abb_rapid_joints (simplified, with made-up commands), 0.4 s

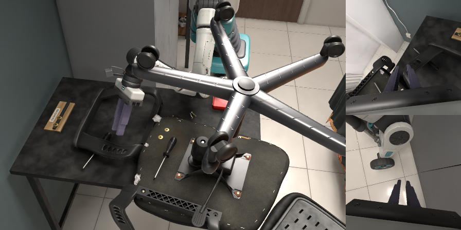R joints -6 61 -82 79 -63 -8 -103, 88 -365 449, 16 24 -96, 94 -34 8, 18. L joints -4 45 52 105 24 -107 1, 295 713 920, 21 46 -86, 65 -72 -23, 26. Torso joints 332. Base. Camera -21 1501 1845, 11 -69 -72, -98 -18 2
T_ROB_R: MoveAbsJ [-6.1,60.6,-81.8,79.2,-62.6,-8.5,-103.0], v10, fine, tool0;
T_ROB_R: g_MoveTo 17.7;
T_ROB_L: MoveAbsJ [-4.5,45.5,52.2,105.3,23.7,-107.1,1.0], v10, fine, tool0;
T_ROB_L: g_MoveTo 25.6;
Set_torso [331.9];
Set_base [0.0,0.0,0.0];

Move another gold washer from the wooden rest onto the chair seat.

T_ROB_R: MoveAbsJ [-6.1,60.6,-81.8,79.2,-62.5,-8.5,-103.0], v10, fine, tool0;
T_ROB_L: MoveAbsJ [8.1,53.4,36.2,88.4,33.8,-107.6,-4.1], v200, fine, tool0;
Set_base [0.0,-0.1,0.0];
